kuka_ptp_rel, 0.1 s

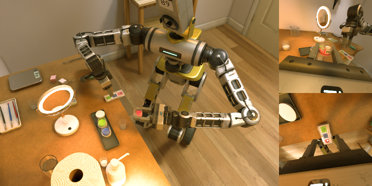R joints 78 59 -66 116 -76 104 -87, 349 -224 816, -20 13 -97, -56 -83 0, 62. L joints 54 49 -68 116 137 -10 109, 447 -4 866, 34 -94 0, -94 -34 0, 40. Torso joints 221. Base. Camera 992 304 1706, -59 -32 -75, -48 88 0

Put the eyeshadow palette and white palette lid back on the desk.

R: PTP_REL {A1 -0.53, A2 0.16, A3 -0.10, A4 -0.03, A5 -0.28, A6 -0.47, A7 -0.37}
L: PTP_REL {A1 0.05, A2 0.00, A3 -0.05, A4 0.01, A5 -0.01, A6 0.03, A7 0.03}
L: GRIP(29.7)
